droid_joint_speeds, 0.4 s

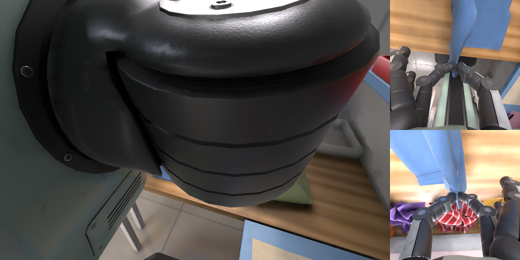R joints 102 -5 -115 61 -72 23 67, 612 34 124, 2 2 -100, 1 100 2, 0, tips 0 -6 145, 23 78 145, 0 10 149, -23 78 145. L joints 121 15 -101 133 -68 19 -62, 329 31 202, 0 1 -100, -1 -100 -1, 0, tips 0 10 146, 23 -78 145, 0 -7 148, -23 -78 145. Torso joints 677. Base. Camera -34 -247 482, 77 27 -58, 30 -95 -5

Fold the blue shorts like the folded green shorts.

[-0.06, 0.31, 0.09, 0.28, 0.14, -0.13, 0.01, 1.00, 0.000, 0.000, 0.000, 0.000, 0.000, 0.000, 0.000, 0.000, 0.000, 0.000, 0.000, 0.000, -0.12, -0.38, -0.04, -0.27, 0.00, -0.07, 0.08, 1.00, 0.000, 0.000, 0.000, 0.000, 0.000, 0.000, 0.000, 0.000, 0.000, 0.000, 0.000, 0.000, 0.000, 0.000, 0.000, 0.000]
